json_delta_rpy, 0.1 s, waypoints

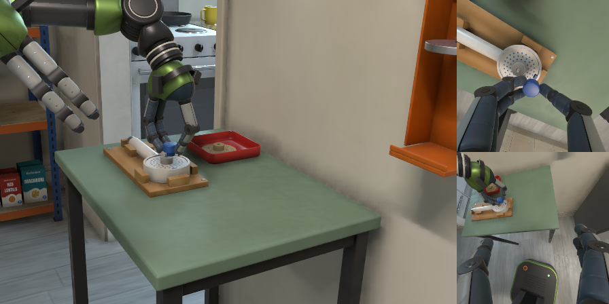R 404 -55 1092, 57 29 -77, 31 -94 -13, 126, tips 0 -75 146, 12 74 147, -12 74 147. L 577 183 935, 0 0 -100, 65 -76 1, 19, tips 0 18 145, 12 -18 146, -12 -18 146. Base. Camera 440 -747 1256, 24 91 -33, 97 -24 3

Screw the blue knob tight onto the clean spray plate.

{"right": {"position": {"x": -0.1, "y": 0.0, "z": -0.7}, "rotation": {"roll": -0.3, "pitch": -0.2, "yaw": 0.0}}, "left": {"position": {"x": -2.7, "y": 31.8, "z": -0.5}, "rotation": {"roll": 0.5, "pitch": 0.2, "yaw": 6.0}, "grip": 0.03, "thumb": {"thumb_x": 0.0, "thumb_y": -9.3, "thumb_z": -3.6}, "index": {"index_x": 0.0, "index_y": 8.7, "index_z": -2.8}, "middle": {"middle_x": 0.0, "middle_y": 8.7, "middle_z": -2.8}}, "base": {"forward": -0.3, "left": 0.4, "turn_left": 0.0}}
